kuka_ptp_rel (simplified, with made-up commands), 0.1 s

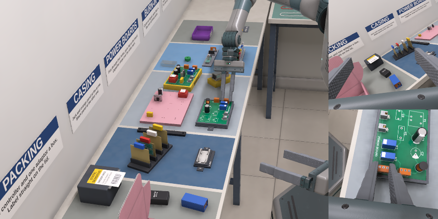R joints 97 54 -122 124 -95 34 -13, 496 -154 797, 9 52 -85, 98 -18 0, 23. L joints -10 39 72 106 116 -90 120, 381 593 1038, 82 -57 -7, -57 -77 -28, 128. Torso joints 630. Base. Camera 549 1652 1871, 11 -84 -53, -99 -8 -7

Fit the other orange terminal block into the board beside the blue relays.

R: GRIP(32.7)
